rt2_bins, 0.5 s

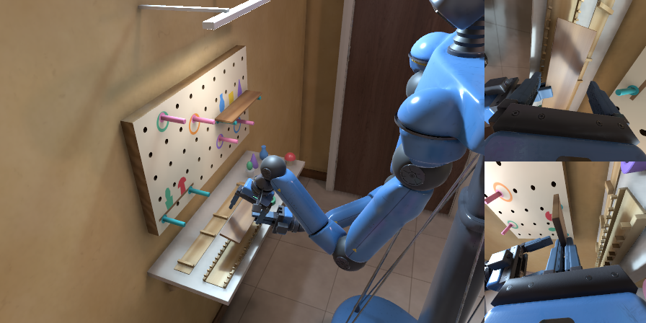R 533 63 93, 90 35 24, 26 1 -97, 8. L 544 111 145, 44 -2 -90, 90 7 44, 90. Base. Camera 143 951 949, 36 -76 -54, -91 -41 -5

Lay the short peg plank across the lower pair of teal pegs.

0 161 152 172 127 148 126 255 109 158 142 89 118 178 11 128 128 128
